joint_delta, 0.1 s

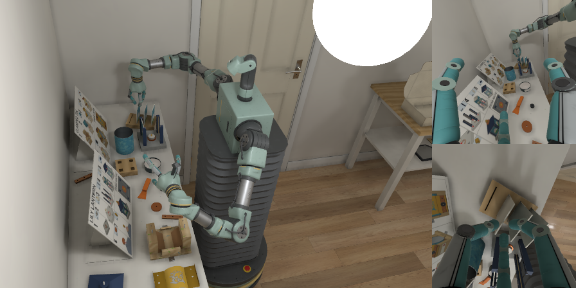R joints 65 75 -66 84 -131 108 -6, 441 -556 155, 0 0 -100, -94 35 0, 22, tips 0 -19 147, 17 9 147, -16 9 146. L joints 25 44 4 110 -83 89 -149, 441 202 368, 17 -98 -7, -96 -18 22, 142, tips 0 82 147, 71 -41 147, -71 -41 147. Torso joints 458. Base. Camera 625 1348 1491, -26 -72 -65, -96 27 9

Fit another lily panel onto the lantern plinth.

R492497498489503488489500t500500500i500500500m500500500 B500500500
